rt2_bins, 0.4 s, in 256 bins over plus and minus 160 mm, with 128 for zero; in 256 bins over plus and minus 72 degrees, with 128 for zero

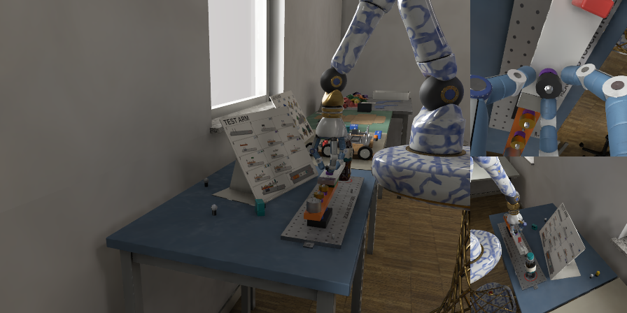R 345 115 133, 0 0 -100, -99 16 0, 30, tips 0 -23 147, 20 11 147, -20 12 146. Base. Camera 154 1279 445, 38 -89 -24, -92 -39 -2

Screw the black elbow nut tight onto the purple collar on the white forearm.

0 127 128 128 128 128 74 219 128 132 128 125 126 128 127 128 128 128 128 128
